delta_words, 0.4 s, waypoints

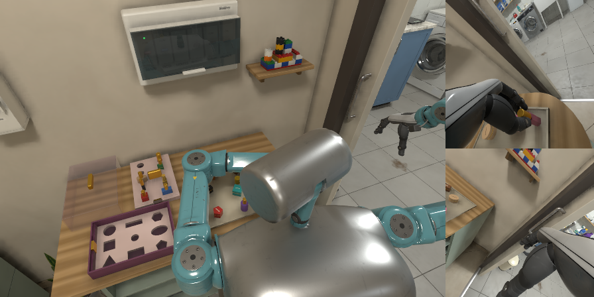R 556 571 662, 0 100 0, -19 0 98, 96, tips 15 -12 123, 21 106 124, 4 106 125. L 245 755 638, 0 100 0, -47 0 -88, 12, tips 15 -30 125, 24 -59 125, 6 -57 126. Base. Camera 826, -2 66 75, 100 3 0

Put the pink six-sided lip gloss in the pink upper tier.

R right 0 L left 2 up 20 close 12t500493498i499505499m500501499 B500500500
